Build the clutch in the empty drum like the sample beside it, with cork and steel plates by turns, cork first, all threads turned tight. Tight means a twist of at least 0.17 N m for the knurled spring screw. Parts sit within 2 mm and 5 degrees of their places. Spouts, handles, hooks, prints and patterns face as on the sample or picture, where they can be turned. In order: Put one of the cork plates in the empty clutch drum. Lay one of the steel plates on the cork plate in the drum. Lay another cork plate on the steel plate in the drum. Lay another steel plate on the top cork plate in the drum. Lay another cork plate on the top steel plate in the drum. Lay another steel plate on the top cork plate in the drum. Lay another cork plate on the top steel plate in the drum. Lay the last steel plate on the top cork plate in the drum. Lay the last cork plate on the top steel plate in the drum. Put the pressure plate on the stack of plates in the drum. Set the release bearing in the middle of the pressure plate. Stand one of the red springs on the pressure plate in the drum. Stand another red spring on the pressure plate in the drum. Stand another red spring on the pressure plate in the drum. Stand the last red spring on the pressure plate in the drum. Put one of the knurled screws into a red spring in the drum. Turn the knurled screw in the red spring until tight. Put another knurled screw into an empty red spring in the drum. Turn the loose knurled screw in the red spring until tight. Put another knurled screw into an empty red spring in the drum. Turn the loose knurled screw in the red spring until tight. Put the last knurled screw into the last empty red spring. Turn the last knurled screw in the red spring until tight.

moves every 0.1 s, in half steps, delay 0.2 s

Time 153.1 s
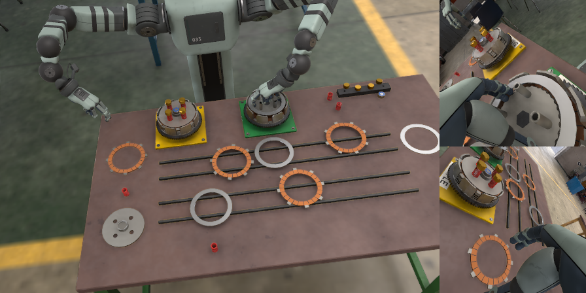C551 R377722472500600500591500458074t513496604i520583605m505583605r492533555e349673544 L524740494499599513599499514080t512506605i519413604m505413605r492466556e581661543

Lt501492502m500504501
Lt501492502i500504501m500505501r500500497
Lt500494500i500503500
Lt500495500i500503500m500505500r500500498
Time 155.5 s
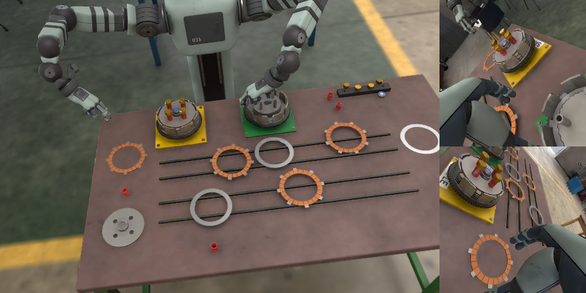C551 R377722471500600500591500458074t513496604i520583605m505583605r492533555e349673544 L512728476501600505600499509075t513505604i520418606m505417605r492466556e570655534

L447528422486506501500
L449534424488506499500
L451544428488506499500
L455550432488506499500
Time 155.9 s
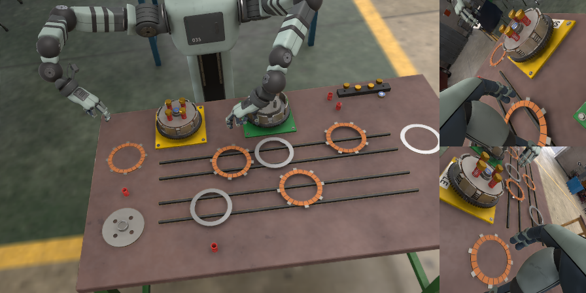C551 R377722472500600500591500458074t513496604i520583605m505583605r492533555e349673544 L500733457501600496600500503075t513505604i520418606m505417605r492466556e557659519

L466554447492506500500
L476556463494504502500
L487550479
L494538490496500500500
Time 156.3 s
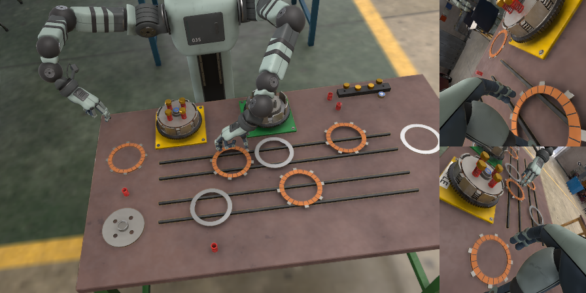C551 R377722472500600500591500458074t513496604i520583605m505583605r492533555e349673544 L490744444501600490600499499075t513505604i520418606m505417605r492466556e543669508

L500520498
hold
L502500504
hold
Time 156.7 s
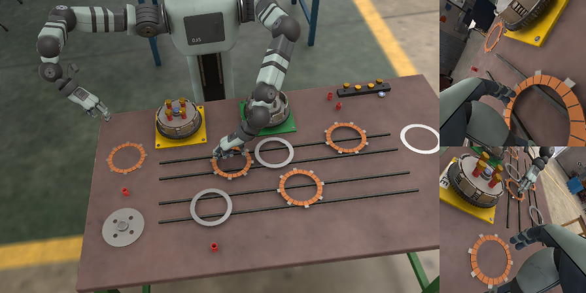C551 R377722472500600500591500458074t513496604i520583605m505583605r492533555e349673544 L489751441500599488600499498075t513505604i520418606m505417605r492466556e540676505

hold
hold
L502512506
L502524508
L502528506
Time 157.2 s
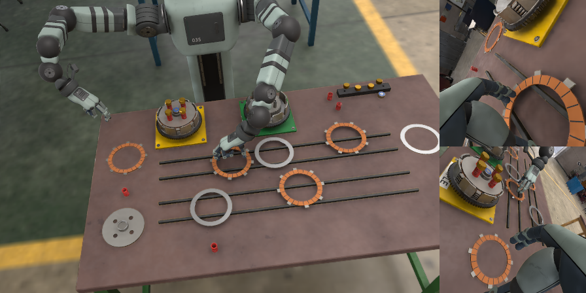C551 R377722472500600500591500458074t513496604i520583605m505583605r492534555e349673544 L489752441500599488600500499075t513505604i520418606m505417605r492466556e540676505

L502524504
L502514504
hold
hold
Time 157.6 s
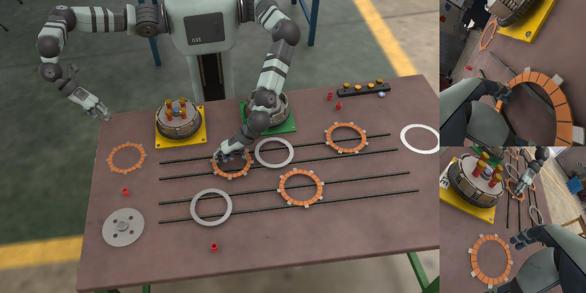C551 R377722472500600500591500458074t513496604i520583605m505583605r492533555e349673544 L489758442500599488600499499075t513505604i520418606m505417605r492466556e540679504

hold
Lt498508498i499491497m498491499
Li499490497m498490498
Lt498507498i499490497m498490498
Li500490496m498490498
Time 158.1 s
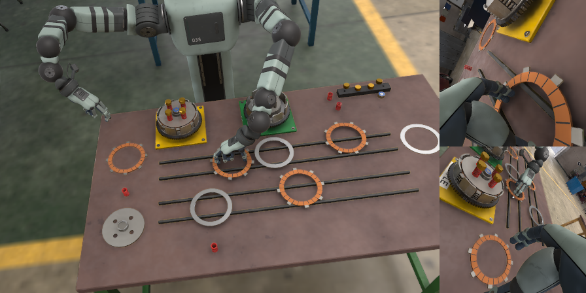C551 R377722472500600500591500458074t513496604i520583605m505583605r492533555e349673544 L489758442500599488600499499079t512506604i519414605m505414605r492466556e540679504

Lt500508498i500490496m498490498
Li501490496m498490498
Lt501511497i501490496m498490497
Lt501515495i502490495m499490497
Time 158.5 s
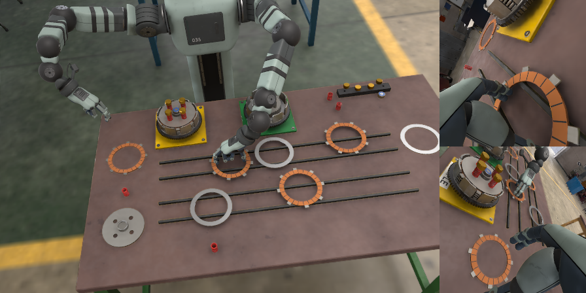C551 R377722472500600500591500458074t513496604i520583605m505583605r492533555e349673544 L489758442501599488600499499080t511502605i518410603m503410604r492466556e540679504

Lt501519494i503491496m500490497
hold
hold
L502502502t501518494i500490495m500495499
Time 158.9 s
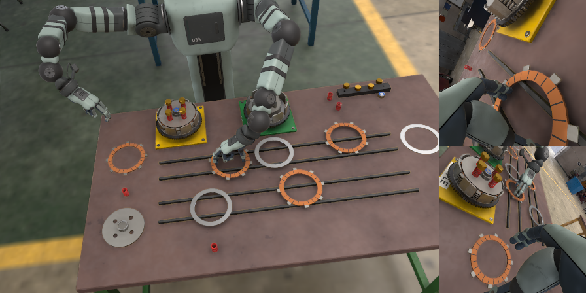C551 R377722472500600500591500458074t513496604i520583605m505583605r492534555e349673544 L489757442501599488600499499080t511501605i519409603m503408604r492466556e540679504

L502498502t501521493i499490495m499494499
L502484502t501522492i498491496m499493499
L502462504t501524491i498493497m499491498
L506438508t501522491i499493497m499490497
L511424518500498500500m499490497e521456519
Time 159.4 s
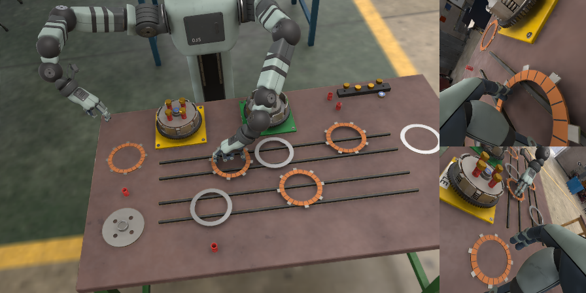C551 R377722472500600500591500458074t513496604i520583605m505583605r492533555e349673544 L489755442500599488600500499081t513504605i518410604m503408604r492466556e540678505

L523416535500496500500e543448532
L536418552500494500500e554440544
L547430566500492500500
L553446578500490500500
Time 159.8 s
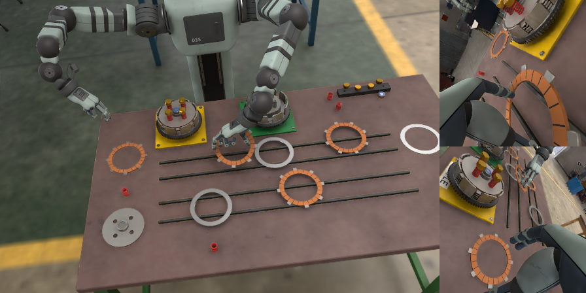C551 R377722472500600500591500458074t513496604i520583605m505583605r492533555e349673544 L492739447501599488600499501081t514511603i517416606m502398601r492466556e546668509

L556462584500488500500
L560474589502488500500
L560486591502490500500
L562494591500490500500
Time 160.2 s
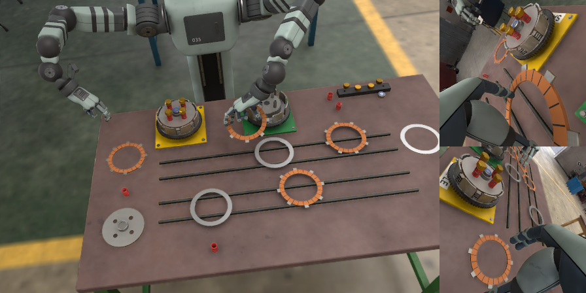C551 R377722472500600500591500458074t513496604i520583605m505583605r492533555e349673544 L505728466502599488600499510081t514511603i517416606m502398601r492466556e565655529

L562500591500488500500
L560506591502488500500e566522585
L553514582502490498500e557534575
L545522568500492498500e545536564
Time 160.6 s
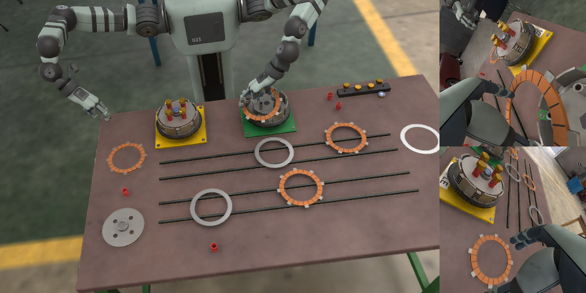C551 R377722472500600500591500458074t513496604i520583605m505583605r492533555e349673544 L517728483503599487598499518081t514511603i517416606m502398601r492466556e577655543

L526530539
L507536514
L500526502502500500500
hold
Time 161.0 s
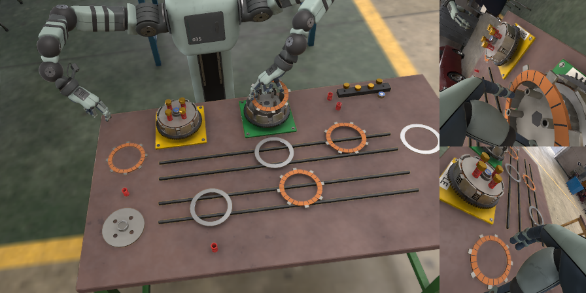C551 R377721472500600500591500458074t513496604i520583605m505583605r492533555e349673544 L525733495504599487598499522081t514511603i517416606m502398601r492466556e587662557

hold
hold
hold
hold
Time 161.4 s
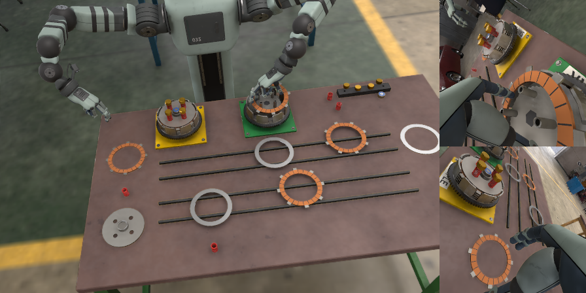C551 R377722472500600500591500458074t513496604i520583605m505583605r492533555e349673544 L525736495504599488598499522081t514511603i517416606m502398601r492466556e587663556

hold
L500500502
hold
hold
L500498502
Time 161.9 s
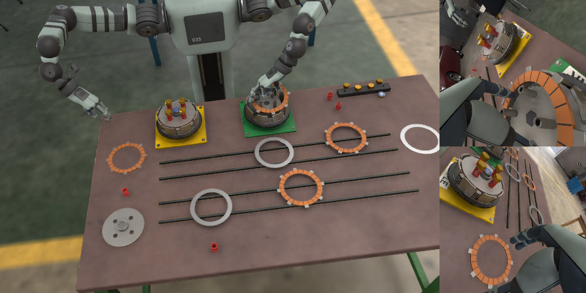C551 R377722472500600500591500458074t513496604i520583605m505583605r492533555e349673544 L525736495504599488598499522081t514511603i517416606m502398601r492466556e587663556

L500500502498500500500
L496504502490502504500
L492508500480504507500
L492514500478504509500
L494518502480504507500
L498516502488502505500
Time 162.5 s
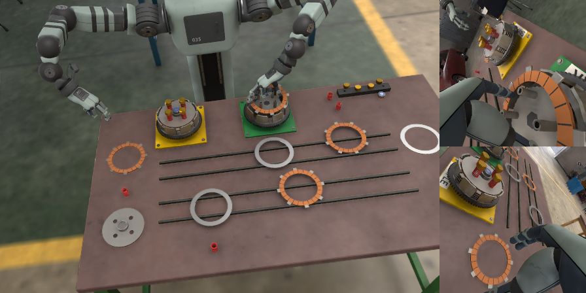C551 R377722472500600500591500458074t513496604i520583605m505583605r492533555e349673544 L523737494501598478598504520081t514511603i517416606m502398601r492466556e590668558

L500512502
L500508502
hold
hold
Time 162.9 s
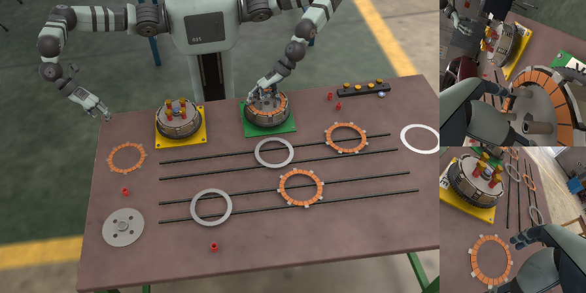C551 R377722472500600500591500458074t513496604i520583605m505583605r492533555e349673544 L523740494497596471598509519081t514511603i517416606m502398601r492466556e591671559

hold
Lt501500500i502496499m501501502
hold
Li503496499
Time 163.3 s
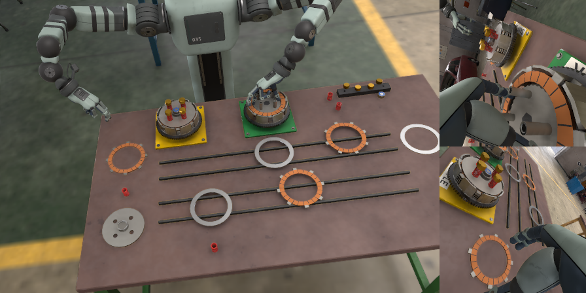C551 R377722472500600500591500458074t513496604i520583605m505583605r492533555e349673544 L522741494497596472598508519081t513511603i517417606m502398601r492466556e591671559

hold
hold
Li500496498
Lt502501500i499496498
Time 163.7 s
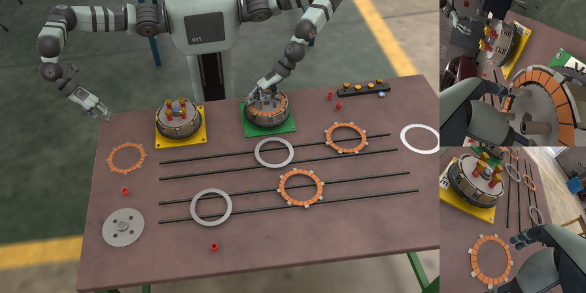C551 R377722472500600500591500458074t513496604i520583605m505583605r492533555e349673544 L523741494498596472598508519081t514511603i519416606m503399603r492466556e591671559

Li498499499
Lt502500500i499504501
Lt502499500i499506501
Li499505501
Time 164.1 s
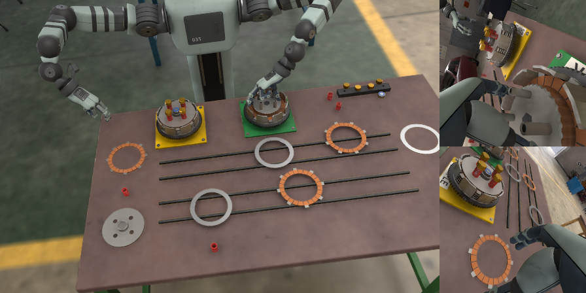C551 R377722472500600500591500458074t513496604i520583605m505583605r492534555e349673544 L522741494497596472598508519081t514512603i518412604m503399603r492466556e591671559

Li500503500
R504498500 L502496502t499496501i502500500m502513502
R518494489498496500500 L502478502t499493502m502516502
R537492476498492500500 L502458502
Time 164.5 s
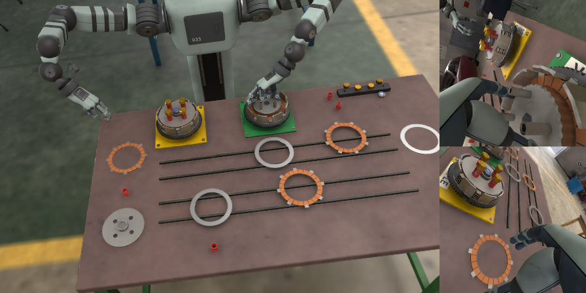C551 R377722472500600500591500458074t513496604i520583605m505583605r492534555e349673544 L522741494497596472598508519081t513511603i518418605m503400603r492466556e591671559

R556496460498490502500 L510438498502496500500m500506500
R570500449496488502500 L524430495506490500500t500500501i500501500m500501500e501494520
R578506443494486502500 L547440488512482503500t500493502i500505501m500504501r500500499e507512518
R583510439494484500500 L563460485518476503500t500501500i500499500m500502500r499500500e510522510
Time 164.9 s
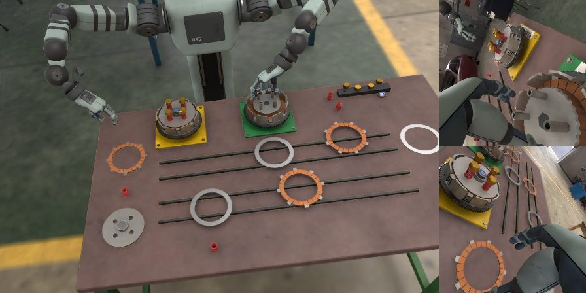C551 R386721465499600499593500464074t513496604i520583605m505583605r492533555e352669539 L524730493498596473597508521076t513505604i520418605m505415605r492466556e591669562

R587514438494484500500 L573474483520472503500t500501500i500500501m500502500r499500500e506520502
R587520438494484502500 L573482483520472501500t500493501i500503501m500505500r500500499e502508498
R583522439494484502500 L571488485520474501500t500501499i500499500m500499500r501500500
R581526439494484500500 L565492487518474501500t500497501i500501500m500502500
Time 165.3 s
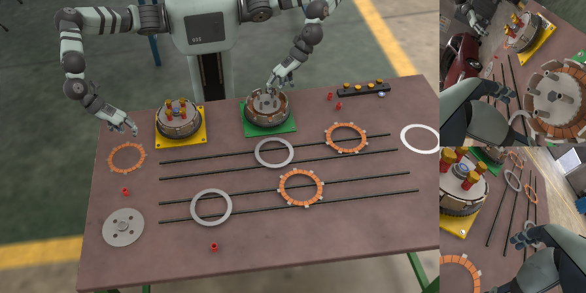C551 R405724451499600495597500475074t513496604i520583605m505583605r492534555e362665525 L538723490499599485592506539073t513504605i520418606m505418605r491466555e593673565

R581530439494486500500 L555498488516478501500t500505499i500497499m500498500
R579534441494486502500 L540502492512484501500t500503499
R576542445494486502500 L522504497506492500500
R570550449494486500500
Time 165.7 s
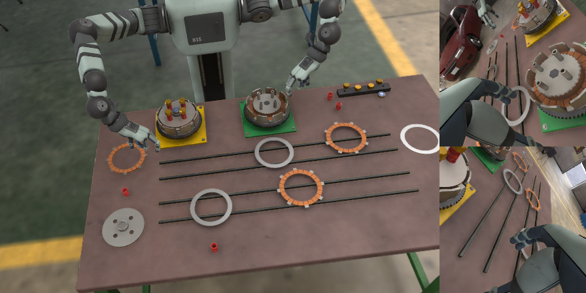C551 R423730437499600492599500487074t513496604i520583605m505583605r492533555e377666509 L551722487500600499583501555071t512502605i520419606m505419605r492466555e593672564

R556556458496488500500 L500498502
R541560470496492500500
R525554483498496500500
R510542492498498500500
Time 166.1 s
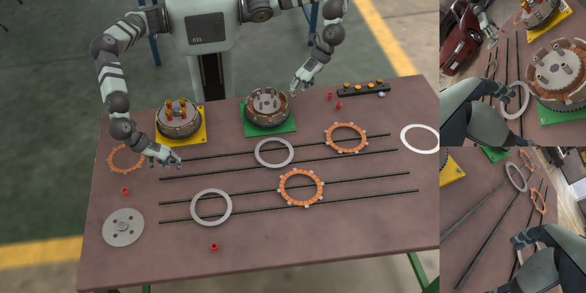C551 R439744426499599489600501497074t513496604i520583605m505583605r492533555e397677496 L553722487500600500582500557074t513504605i520417605m505418605r492466555e592672564

R502522500
R498506502
hold
hold
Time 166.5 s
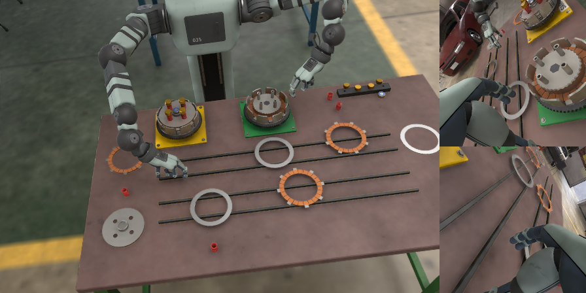C551 R440750424499599488600501498074t513496604i520583605m505583605r492533555e399681494 L553722487500600500582500557074t513504605i520417605m505418605r492466555e592672564

hold
hold
R496498504 L496498502
hold
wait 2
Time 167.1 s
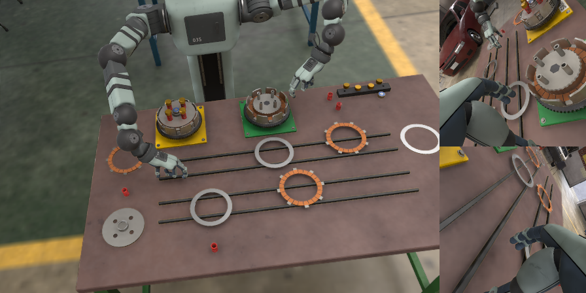C551 R440750424499599488600501498074t513496604i520583605m505583605r492533555e399681494 L553722487500600500582500557074t513504605i520417605m505418605r492466555e592672564

R498498502
B506506500
B516516500
B526527499
B534535499
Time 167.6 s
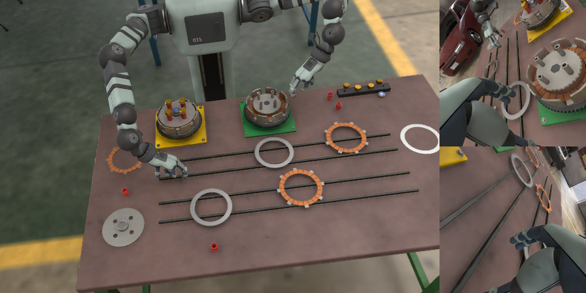C551 R441749423500599487600500498074t513496604i520583605m505583605r492533555e400681494 L554721486500600500582500557074t513504605i520417605m505418605r492466555e593672563

B539540500
R502498502 B540541500
B537538500
B532532499
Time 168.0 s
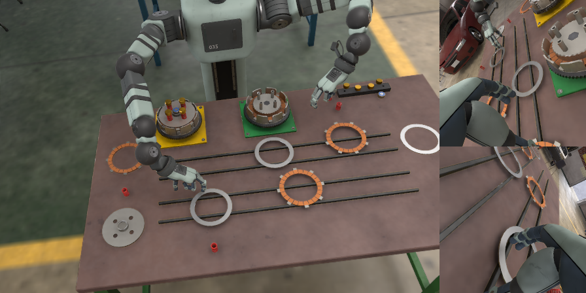C551 R459750409499599488600501498074t513496604i520583605m505583605r492534555e416682481 L572722471500600500582500557074t513504605i520417605m505418605r492466555e608671550

B523523499
B512513500
hold
hold
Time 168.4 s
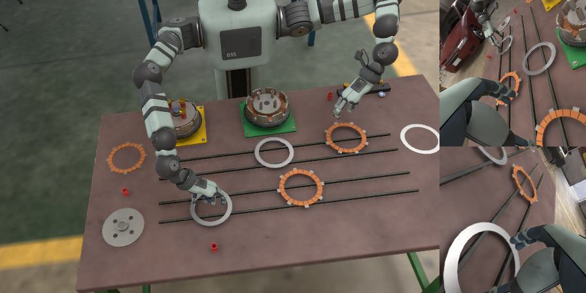C551 R473750397499599488600501498074t513496604i520583605m505583605r492533555e431681468 L586723459499600500582500557074t513504605i520417605m505418605r492466555e625672537

hold
hold
hold
hold
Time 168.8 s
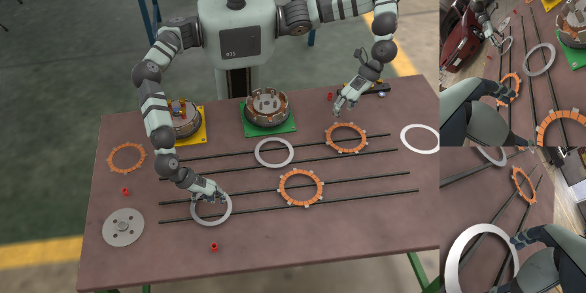C551 R471749398499599488600500498074t513496604i520583605m505583605r492533555e431681468 L584721461500600500582500557074t513504605i520417605m505418605r492466555e625672537

L498498504
hold
hold
hold
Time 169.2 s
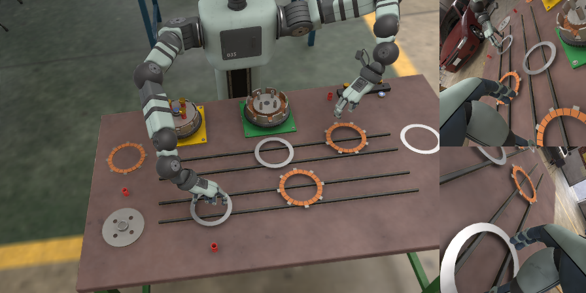C551 R472750398499599488600501498074t513496604i520583605m505583605r492533555e431681468 L585722460500600500582500557074t513504605i520417605m505418605r492466555e625672537

R502516504
R504532506500498498500
R502536506
R498530504
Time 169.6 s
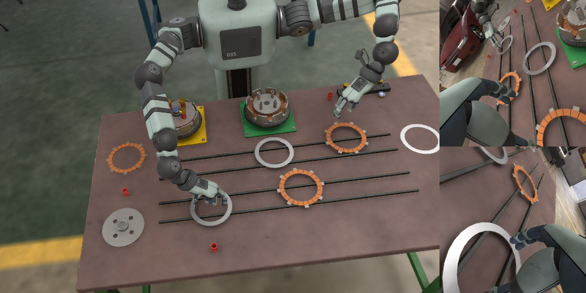C551 R473753398500599488600500498074t513496604i520583605m505583605r492533555e431683468 L585722460500600500582500557074t513504605i520417605m505418605r492466555e625672537

R498518504
hold
hold
hold
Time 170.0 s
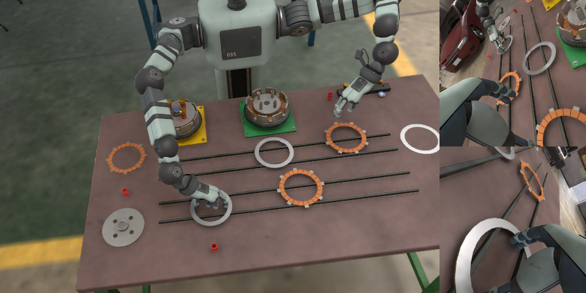C551 R473758398500599488600500499074t513496604i520583605m505583605r492533555e432686467 L585722460500600500582500557074t513504605i520417605m505418605r492466555e625672537

Rt499494499i498499501m498506500
Rt498492498i499510497m498510498
Rt498492498m499510498
Rt499490497i500510497m499510498
Ri501510496m499510498
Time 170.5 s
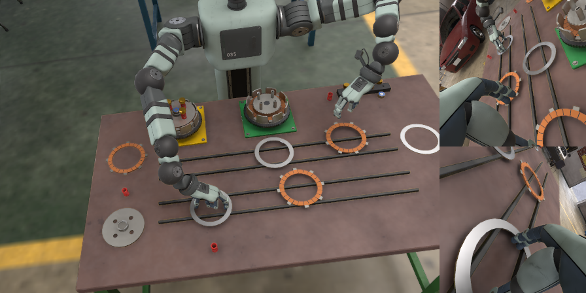C551 R473758398500599488600500499080t512494604i518587605m504587605r492533555e432686467 L585722460500600500582500557074t513504605i520417605m505418605r492466555e625672537

Rt499486495i501510496m499510498
Rt500484494i501506497m498510497
Rt500482493i502504498m498510497
Rt501479491i502506497
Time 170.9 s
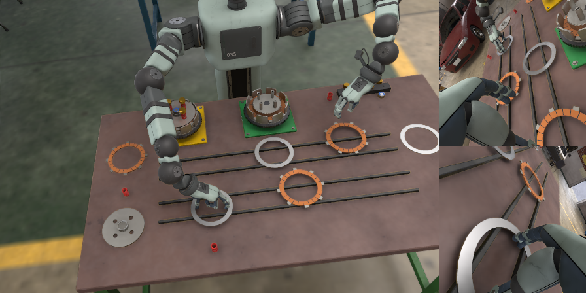C551 R473757398500599488600500499080t511496605i518590604m504589605r492533555e432686467 L585722460500600500582500557074t513504605i520417605m505418605r492466555e625672537

hold
hold
R498482504
R500462506
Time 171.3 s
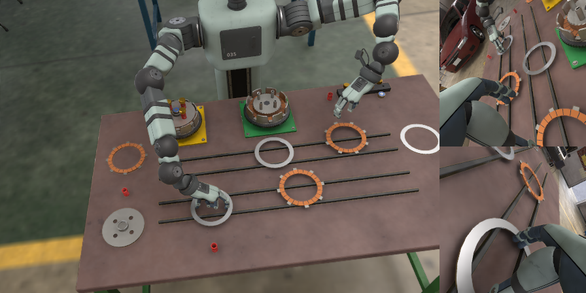C551 R473757398500599488600499499080t511495605i518588604m504588605r492533555e432686467 L585722460500600500582500557074t513504605i520417605m505418605r492466555e625672537

R507444518
R517436535
R526434555
R535438572500498500500
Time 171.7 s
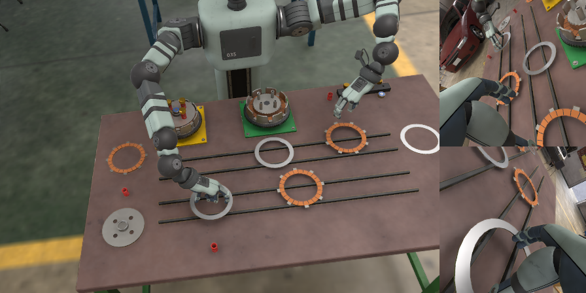C551 R474749401500599488600500498080t511494605i519588604m503588605r492533555e430681469 L585722460500600500582500557074t513504605i520417605m505418605r492466555e625672537

R541448582
R544456586500498500500e467470527
R546464590
R546470592502498500500
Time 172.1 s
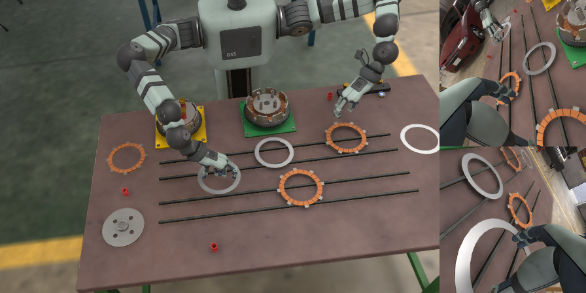C551 R483736418500599487600500500080t511494605i519588604m503588605r492533555e419667477 L585722460500600500582500557074t513504605i520417605m505418605r492466555e625672537

R546474592
R546476592500498498500
R548480594500496498500
R548482594
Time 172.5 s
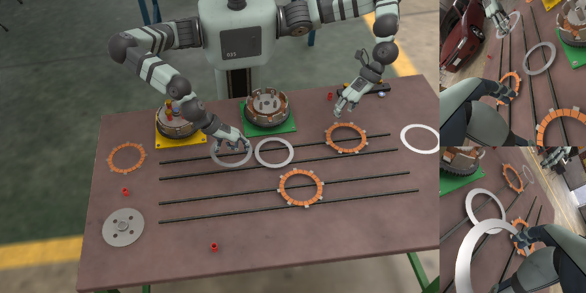C551 R492731436500599488600500500080t511494605i519588604m503588605r492533555e416663481 L585722460500600500582500557074t513504605i520417605m505418605r492466555e625672537

R548486592e508486502
R546490592500498500500e514488499
R540494586
R535496574
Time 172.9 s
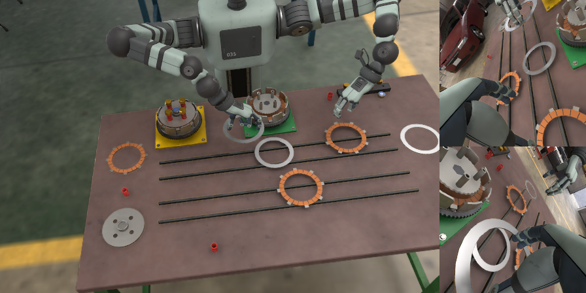C551 R503728456500599488600500502080t511494605i519588604m503588605r492534555e415659483 L585722460500600500582500557074t513504605i520417605m505418605r492466555e625672537

R528500557502498498500
R518506541
R509504522
hold
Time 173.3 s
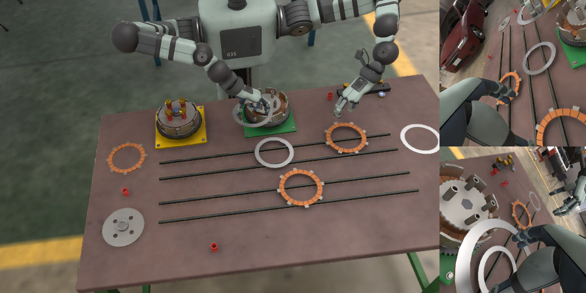C551 R510728470501599488600500503080t511494605i519588604m503588605r492533555e420656483 L585722460500600500582500557074t513504605i520417605m505418605r492466555e625672537

R498498502
hold
B499501500
B492505500
B480513500
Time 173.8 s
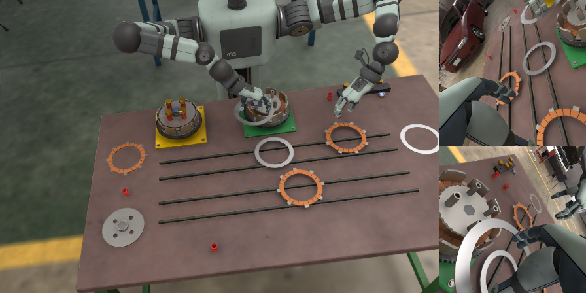C551 R511728472501599488600499503080t511494605i519588604m503588605r492533555e421655482 L585722460500600500582500557074t513504605i520417605m505418605r492466555e625672537

B467521501
B460526501
B460526501
B467522501
